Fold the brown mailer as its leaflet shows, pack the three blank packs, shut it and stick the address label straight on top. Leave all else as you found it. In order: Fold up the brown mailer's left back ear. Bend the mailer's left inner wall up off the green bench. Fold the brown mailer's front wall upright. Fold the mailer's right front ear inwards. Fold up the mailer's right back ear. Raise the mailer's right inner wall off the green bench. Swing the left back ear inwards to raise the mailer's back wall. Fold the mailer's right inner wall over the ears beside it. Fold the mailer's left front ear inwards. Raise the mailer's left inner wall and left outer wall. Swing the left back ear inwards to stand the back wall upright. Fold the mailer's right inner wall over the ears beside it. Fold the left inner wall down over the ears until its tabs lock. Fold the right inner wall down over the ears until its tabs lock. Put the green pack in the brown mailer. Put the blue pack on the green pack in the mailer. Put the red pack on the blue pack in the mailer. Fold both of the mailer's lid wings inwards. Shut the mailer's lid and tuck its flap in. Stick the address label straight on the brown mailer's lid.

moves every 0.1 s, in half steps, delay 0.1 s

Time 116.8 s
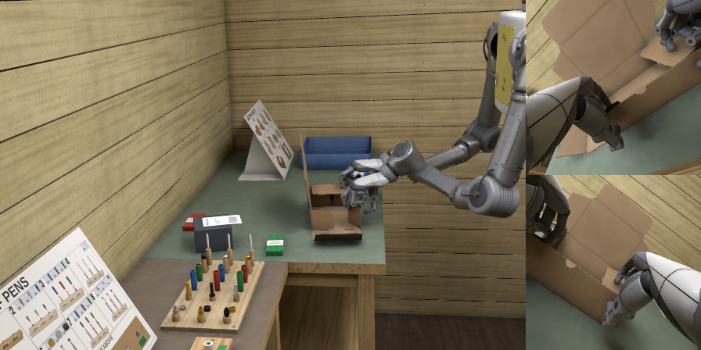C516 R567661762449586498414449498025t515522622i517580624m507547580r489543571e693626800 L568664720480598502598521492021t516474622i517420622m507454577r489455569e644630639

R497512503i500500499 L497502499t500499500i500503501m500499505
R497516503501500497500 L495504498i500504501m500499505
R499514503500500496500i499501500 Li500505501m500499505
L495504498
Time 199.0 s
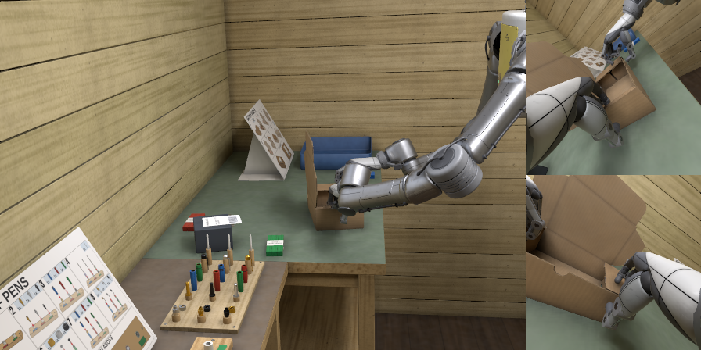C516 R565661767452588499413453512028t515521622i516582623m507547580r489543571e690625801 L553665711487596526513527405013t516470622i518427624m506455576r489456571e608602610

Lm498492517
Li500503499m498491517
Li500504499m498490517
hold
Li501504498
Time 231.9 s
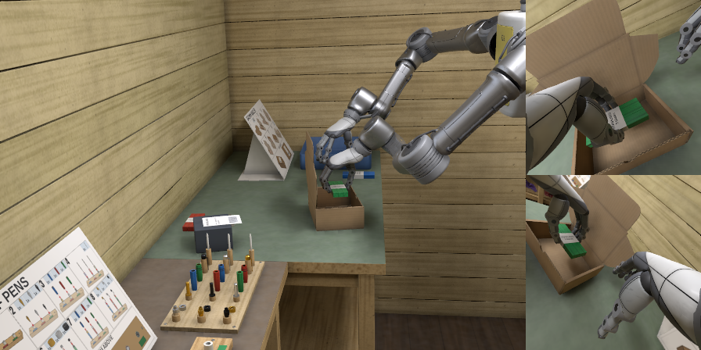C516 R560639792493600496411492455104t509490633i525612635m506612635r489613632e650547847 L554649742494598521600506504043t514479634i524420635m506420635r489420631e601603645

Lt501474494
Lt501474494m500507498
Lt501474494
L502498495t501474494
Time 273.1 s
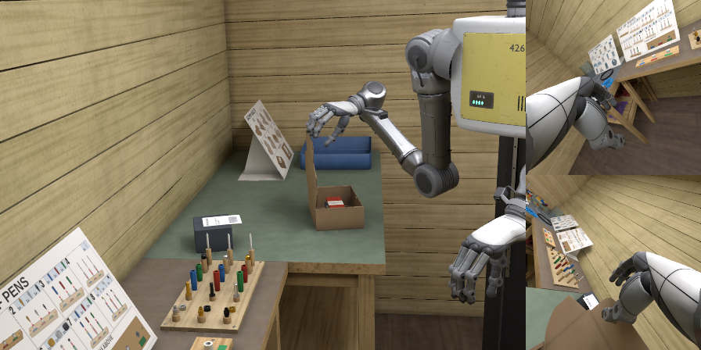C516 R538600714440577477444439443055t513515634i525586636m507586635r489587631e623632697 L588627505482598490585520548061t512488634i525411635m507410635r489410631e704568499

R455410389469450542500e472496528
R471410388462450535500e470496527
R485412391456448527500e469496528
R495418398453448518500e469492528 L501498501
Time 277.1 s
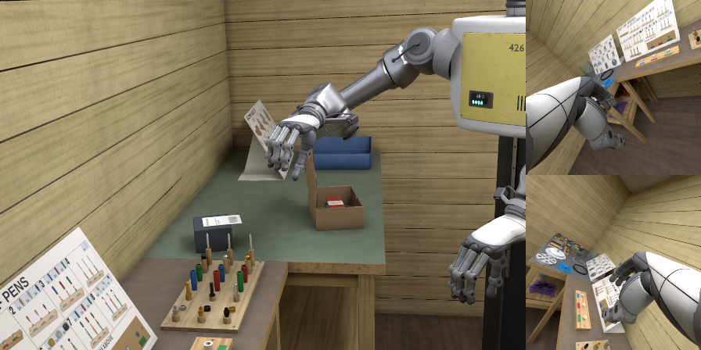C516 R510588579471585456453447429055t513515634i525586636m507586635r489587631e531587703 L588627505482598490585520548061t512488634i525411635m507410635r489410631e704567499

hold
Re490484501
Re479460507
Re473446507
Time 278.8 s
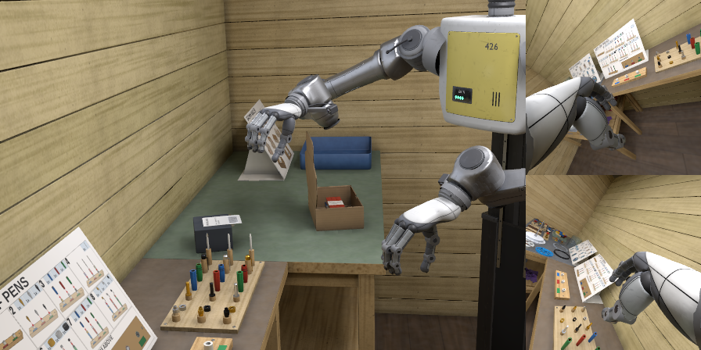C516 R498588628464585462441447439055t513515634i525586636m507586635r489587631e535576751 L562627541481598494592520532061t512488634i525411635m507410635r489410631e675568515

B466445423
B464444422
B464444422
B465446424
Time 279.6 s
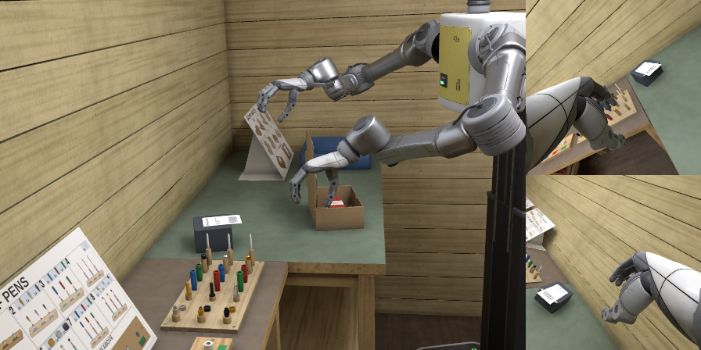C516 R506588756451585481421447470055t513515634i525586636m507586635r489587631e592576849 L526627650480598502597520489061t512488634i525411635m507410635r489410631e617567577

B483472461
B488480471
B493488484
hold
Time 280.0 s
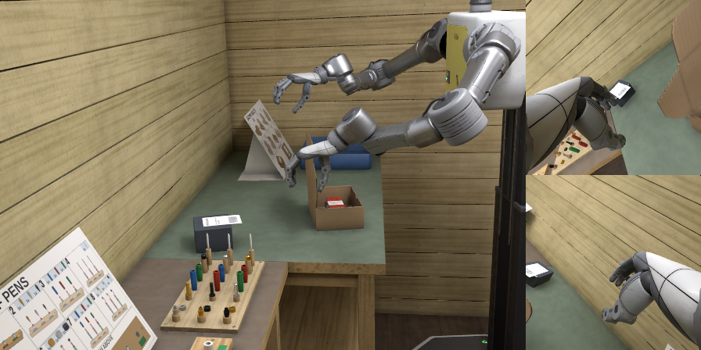C516 R518588789449585487418447480055t513515634i525586636m507586635r489587631e614576871 L525627681480598504595520477061t512488634i525411635m507410635r489410631e606567598

hold
hold
hold
hold
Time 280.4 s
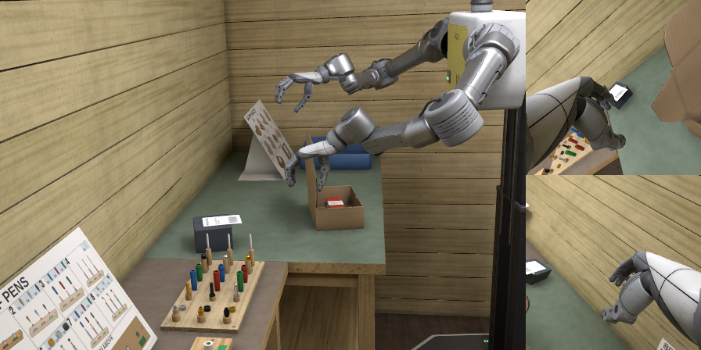C516 R519588790449585488417447480055t513515634i525586636m507586635r489587631e616576872 L525628682480598505595520477061t512488634i525411635m507410635r489410631e605568600

hold
hold
hold
hold
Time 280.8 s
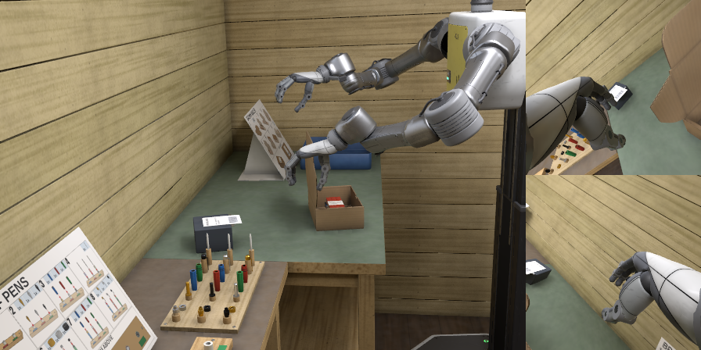C516 R519588791449585488417447480055t513515634i525586636m507586635r489587631e617576872 L526627683480598505595521476061t512488634i525411635m507410635r489410631e606568599

hold
E504501
E519502
E546505
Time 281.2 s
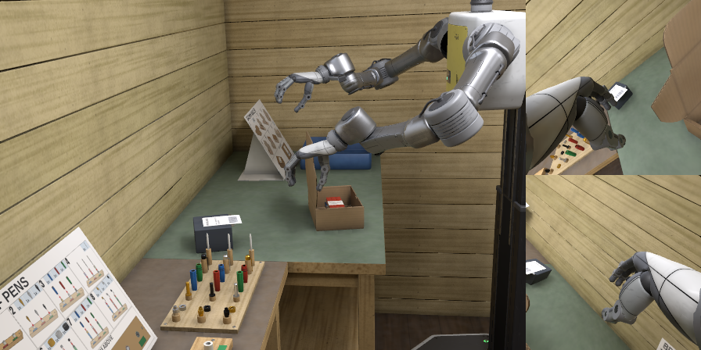C516 R519588790449585488417447480055t513515634i525586636m507586635r489587631e616576872 L525627683480598505595520477061t512488634i525411635m507410635r489410631e606568599

E577507
E608510
E632513
E650514
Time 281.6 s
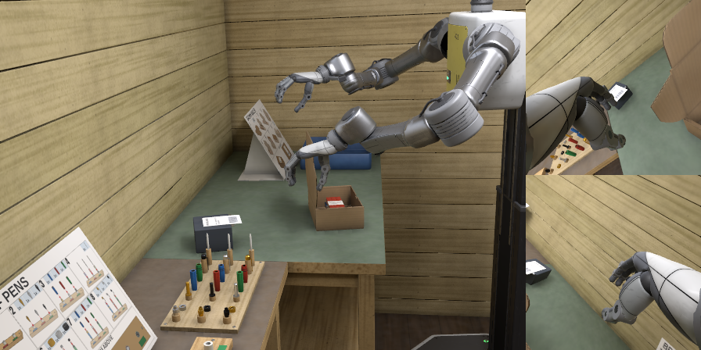C516 R519588790449585488417447480055t513515634i525586636m507586635r489587631e617576872 L525627683480598505595520477061t512488634i525411635m507410635r489410631e606568599

E658515
E658515
E648514
E629512
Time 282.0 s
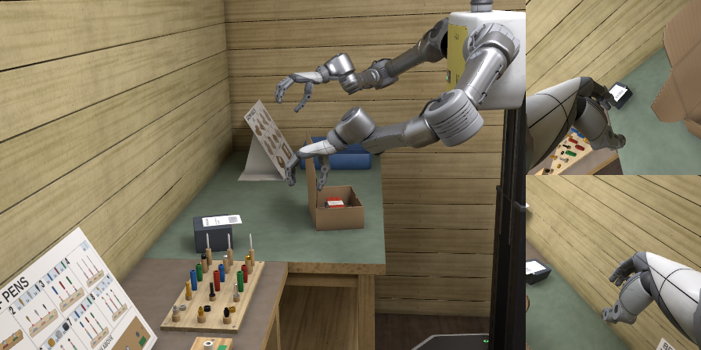C516 R519588790449585488417447480055t513515634i525586636m507586635r489587631e617576872 L525627683480598505595520477061t512488634i525411635m507410635r489410631e606568599

E603510
E571507
hold
hold
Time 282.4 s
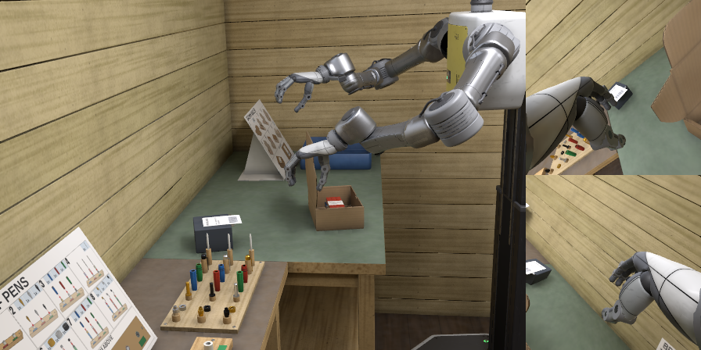C516 R519588790449585488417447480055t513515634i525586636m507586635r489587631e617576872 L525627683480598505595520477061t512488634i525411635m507410635r489410631e606568599

hold
hold
hold
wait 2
R502540498489496482500 L500504510518500489500t501497500i500503500m500503500r500503500
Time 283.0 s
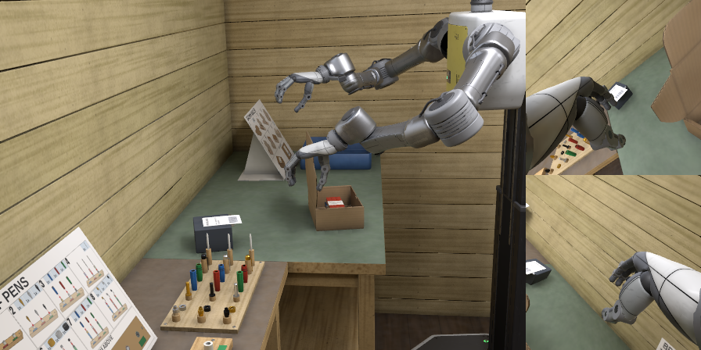C516 R519588790449585488417447480055t513515634i525586636m507586635r489587631e617576872 L525627683480598505595520477061t512488634i525411635m507410635r489410631e606568599

R502582496479492465500 L497512522535500477500t500496500i500502500m500501500
R502598498476490457500 L495514526541498472500t501490500i500505500m500502500r500503500
R502600498476490455500 L495512526541498472500t500499500i500501500
R504598498474490457500e484480501 L497512526543498472500m500502500
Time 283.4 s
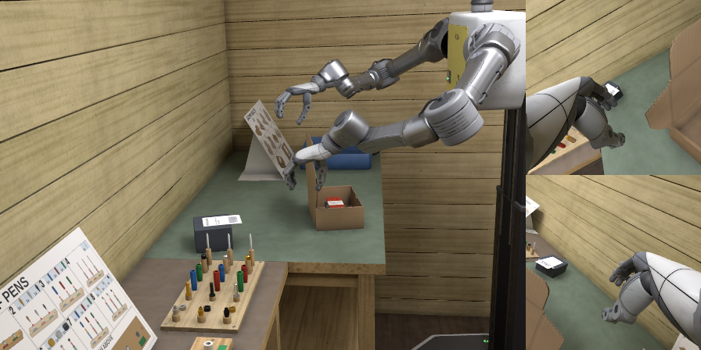C516 R520602789468592475409463481055t513515634i525586636m507586635r489587631e617576873 L525630687494597525597512480054t513483634i525414635m506412635r489413631e605567599

R504600496474490457500e476478497 L497512524539498474500
R504600496476490457500 L499508514525500485500
R502592496476490459500
R502556498485494475500
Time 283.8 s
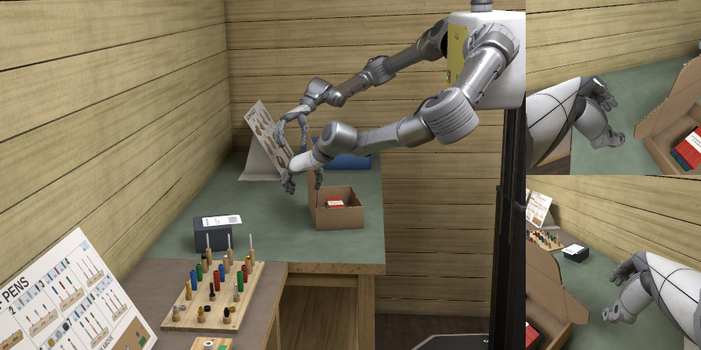C516 R521625787501590457403491478055t513515634i525586636m507586635r489587631e613572872 L525632693509587549598499482054t513484634i525414635m506414635r489413631e603566600

hold
hold
hold
hold
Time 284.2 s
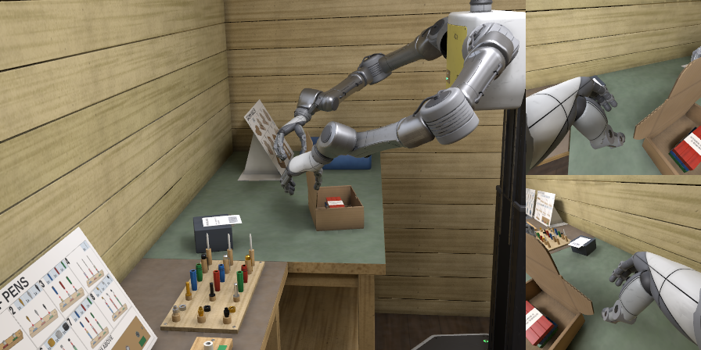C516 R522632787513586451403501476055t513515634i525586636m507586635r489587631e609570871 L525632693509586549598499482054t513485634i525414635m506414635r489413631e604566600

hold
L500500502
L500500502
hold
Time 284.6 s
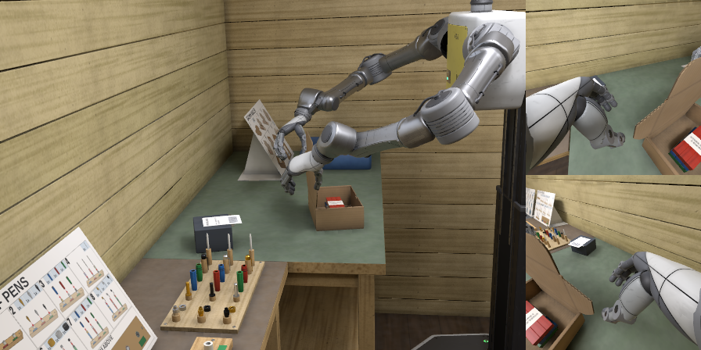C516 R522632787513587452403501476055t513515634i525586636m507586635r489587631e609570871 L525632693509586549598499482054t513485634i525414635m506414635r489413631e604567600

L502498500
hold
hold
R502500488496500498500 L500498510504500500500
R503500478492500498500 L501498520508500498500
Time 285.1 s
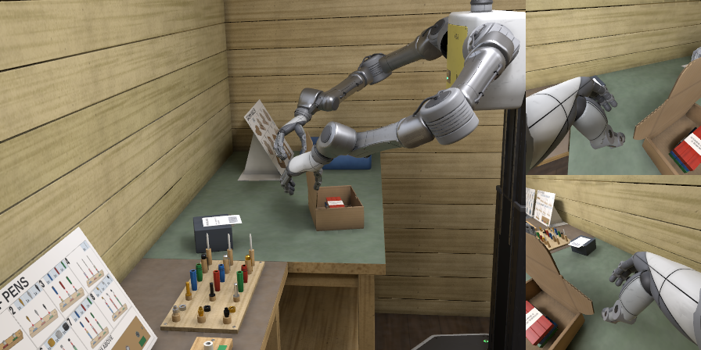C516 R522632787513586451403501476055t513515634i525586636m507586635r489587631e609570871 L524632694509586550598500482054t513485634i525414635m506414635r489413631e603567600

R503498478494500498500 L501500522
R503498482496500498500 L503500518504500500500
R507498486496500500500 L507498514504500500500
R512498492496500500500 L510498510504498500500
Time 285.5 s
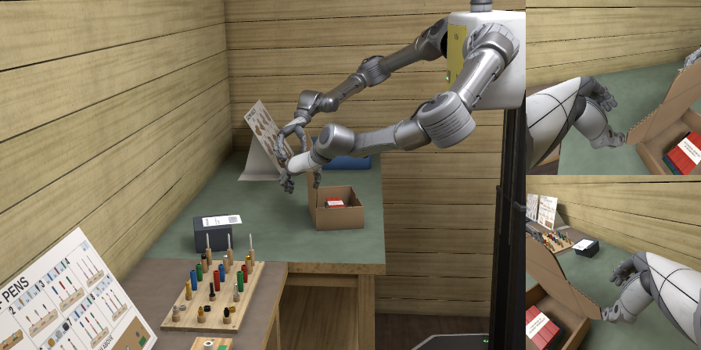C516 R522632782514584448403501476055t513515634i525586636m507586635r489587631e608572869 L524632698510584553598499482054t513485634i525414635m506414635r489413631e602569602

R516498495496500498500 L514498505504498500500
R520498493494500498500 L520500505506500500500
R524498491492502498500t500502500 L524500509510500500500t500498500
R526498489490502498500 L526498511510498498500
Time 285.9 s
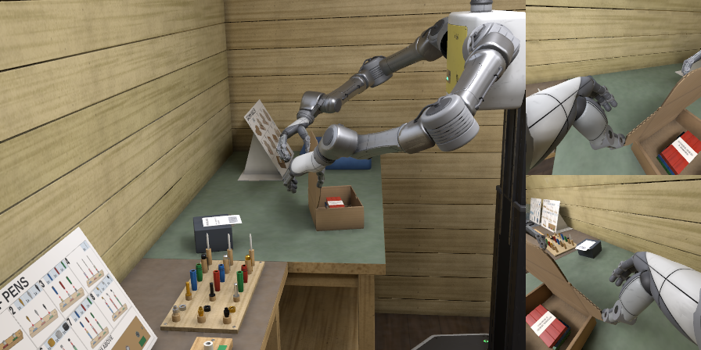C516 R525632781515582445403501476058t512513634i525586636m507586635r489587631e610573870 L527632699511582556598499482057t512487634i525414635m506414635r489413631e604571602

R523498485490500498500 L521498513508492498500t501495500
R519500483492500498500t501506501 L511500516506486500500t501494500
R517500483492500498500 L503498516506488500500t501493500
R517500485492498498500t501507500 L499500516506496500500t501492500
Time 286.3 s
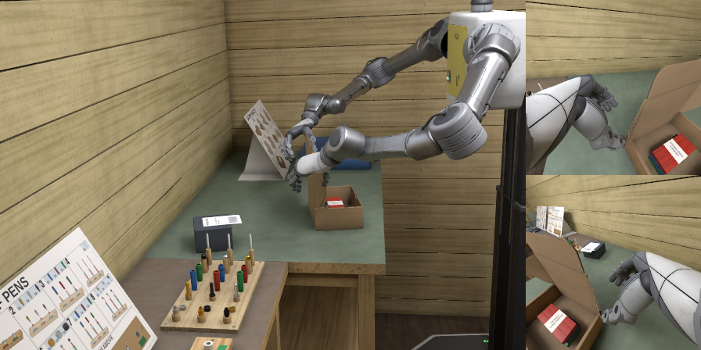C516 R529632779516578440403501475058t512512634i525586636m507586635r489587631e613574871 L530632701508579561599499488058t512488634i525414635m506414635r489413631e609576601

R519502485490496496500t501506500 L497502518506500500500t501492500
R521502483490494496500t501506500 L499500520504502500500
R521502479490494498500 L501500520504504500500
R517500477490494498500t501504499 L501500520506504500500
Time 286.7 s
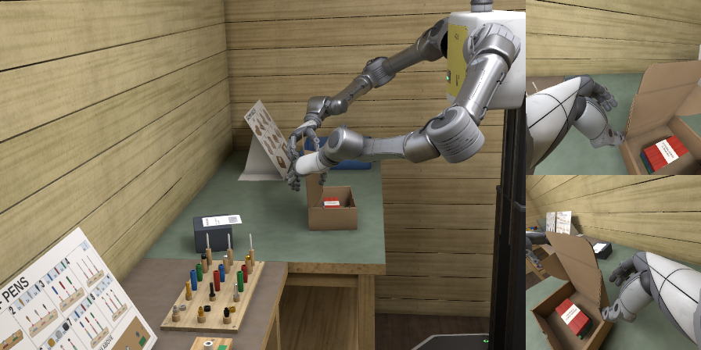C516 R533632775520574435404501471054t513516635i525586636m507586635r489587631e613574872 L529632705509577563599499487052t513483634i525414635m506414635r489413631e608578603

R513500475490492496500 L501500518506504500500t500498500
R509500474490492496500 L501498514504504500500e484496509
R505498470488492496500t500502500 L500498510504504500500t500499500e486494507
R501498470488492496500t500502500 L500500508e490498504
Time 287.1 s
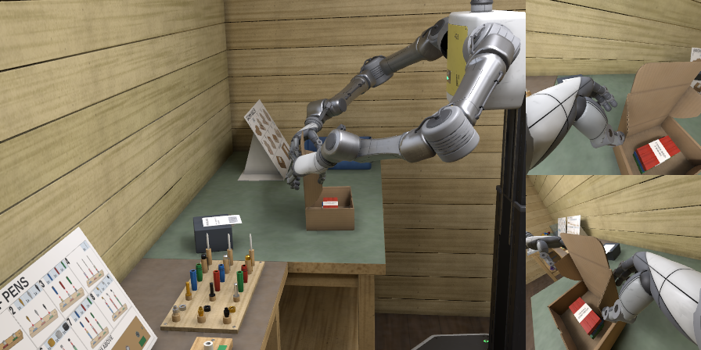C516 R536632770526568431406501466055t513516634i525588636m507586635r489587631e610573870 L529632708512574566599499483053t513483634i525414635m506414635r489413631e605578605

R501498480i500497500e475498485
R502498490498498498500 Lt500498500
Ri501497500
Ri501497500
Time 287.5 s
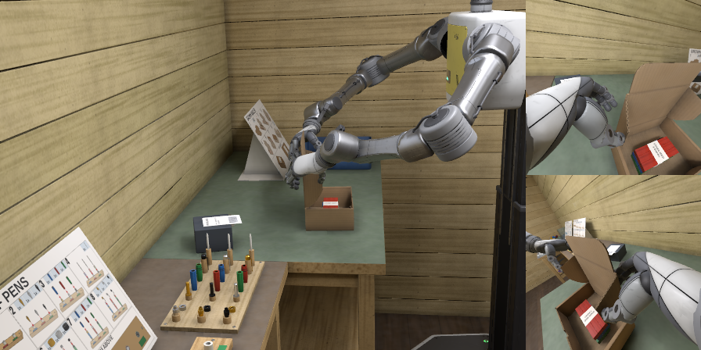C516 R535632767529564429407501463056t513515634i524587636m507586635r489587631e607572868 L529632709513574566598499482054t513485634i525414635m506414635r489413631e604577605

R502498500500502500500
R494500504502514498500
R490498506502526496500
R496496504498520496500i500500499
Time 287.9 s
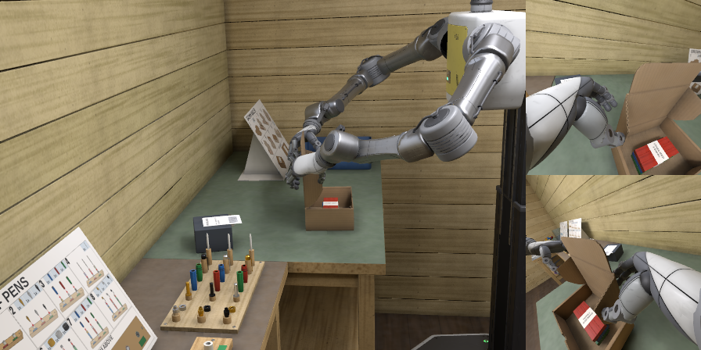C516 R534632767524564427404503472054t513516634i525585636m507586635r489587631e609574869 L529632709513574566598499482054t513484634i525414635m506414635r489413631e604577605

Ri500501500
hold
R502500498500502500500 Lt500499499
hold
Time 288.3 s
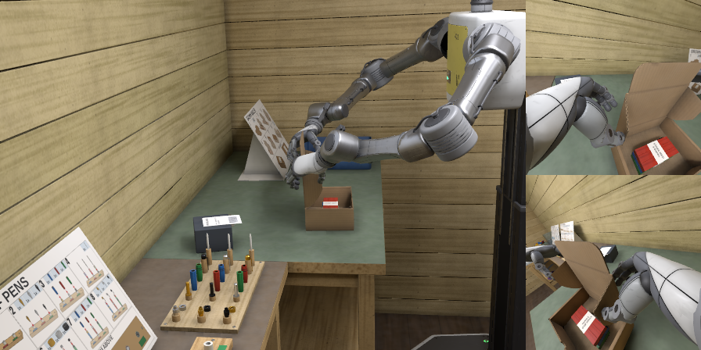C516 R533632767522563425403503475054t513516634i525586635m507586635r489587631e610575869 L529632709513574566598499482053t513483634i525414635m506414635r489413631e604577605

hold
Lt500499500
R504498496t500503500i499498500m500499500r500498500 Lt500500501
R503500478496506500500t501505500i499495500m500495500r500495500
R503500462492514498500i500495500
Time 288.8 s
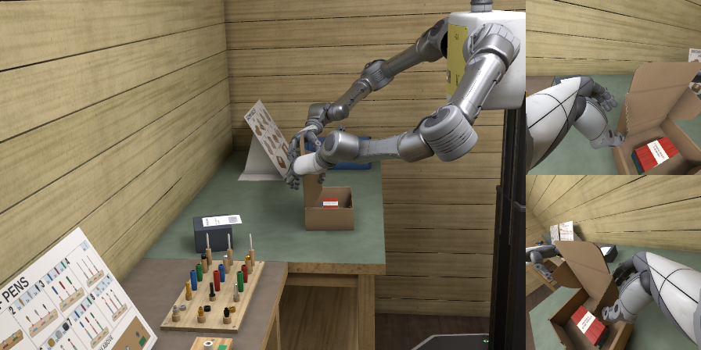C516 R534632767521563425403504475053t513517634i525585636m507586635r489586631e611576869 L529632709513574566598499482054t513484634i525414635m506414635r489413631e604578605

R503500464492516498500i500495500m500495500r500495500
R503500476494518500500t500498500i500495500m500495500r500495500
R503500484494516500500i500495500m500495500r500495500
R502502490494516500500i500494500m500495500r500495500 Lt500500499
